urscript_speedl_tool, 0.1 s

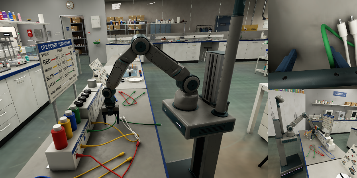R -168 585 922, 0 100 0, 100 0 10, 74. Base. Camera 599, -1 35 94, 100 3 0

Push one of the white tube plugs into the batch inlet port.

speedl(in_tool([-0.061, 0.127, 0.008, -0.05, 0.00, 0.20]), a=5)
rq_move(56)
set_base([0.000, 0.000, 0.00])
